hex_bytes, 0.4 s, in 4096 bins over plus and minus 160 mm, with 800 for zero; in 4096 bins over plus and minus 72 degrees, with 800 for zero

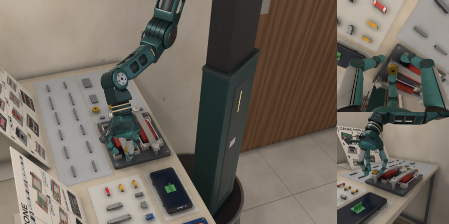R -108 963 973, 0 100 1, -41 -1 91, 47, tips 0 -29 152, 26 15 153, -32 18 154. Base. Camera 1030, 2 63 77, 100 -3 0

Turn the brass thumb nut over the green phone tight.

7359FF7FF7FD7FE7B3B578007F580D80080080080D800802800800800
